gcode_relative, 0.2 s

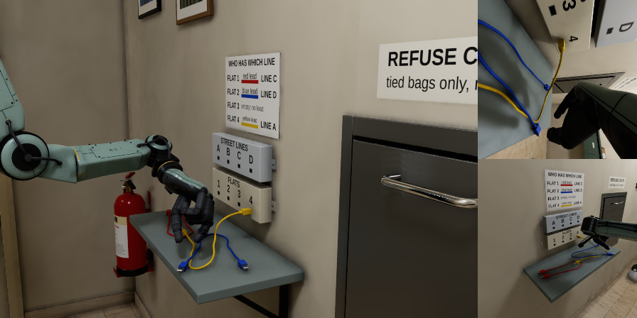R 535 44 70, -25 -65 -72, 89 -45 9, 12, tips 20 34 149, 21 78 150, 8 52 90, -13 49 80. Camera 428 -977 434, 21 96 -18, 98 -22 0

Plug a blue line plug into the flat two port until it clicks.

G91 G1 X-9.9 Y-6.8 Z-16.0 A-3.2 B1.7 C1.8 S12.2
